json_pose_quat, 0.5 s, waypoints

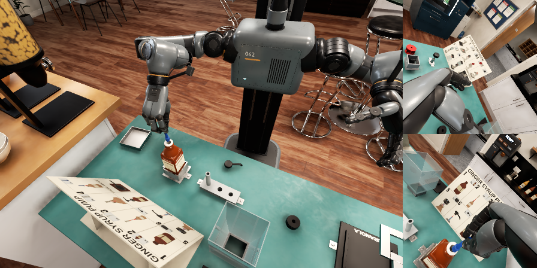R 510 -261 1036, 0 -1 -100, 100 6 0, 0, tips 17 39 124, 24 55 125, 6 54 125, -13 41 60. L 480 274 1128, 75 -62 -26, -53 -78 32, 96, tips 17 13 122, 29 -106 124, 6 -107 125, -18 -107 121. Base. Camera 886 31 1523, -60 -26 -76, -33 94 -6
{"right": {"position": [0.510, -0.261, 1.036], "rotation": [0.001, 0.685, 0.728, -0.003], "gripper": 0.000, "thumb": [0.017, 0.039, 0.124], "index": [0.024, 0.055, 0.125], "middle": [0.006, 0.054, 0.125], "ring": [-0.013, 0.041, 0.060]}, "left": {"position": [0.480, 0.274, 1.128], "rotation": [0.299, 0.781, -0.139, 0.531], "gripper": 0.096, "thumb": [0.017, 0.013, 0.122], "index": [0.029, -0.106, 0.124], "middle": [0.006, -0.107, 0.125], "ring": [-0.018, -0.107, 0.121]}, "base": [0.000, 0.000, 0.000]}

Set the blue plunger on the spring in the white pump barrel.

{"right": {"position": [0.509, -0.261, 1.028], "rotation": [0.011, 0.685, 0.728, 0.024], "thumb": [0.018, 0.044, 0.122], "index": [0.024, 0.052, 0.124], "middle": [0.006, 0.052, 0.124]}}
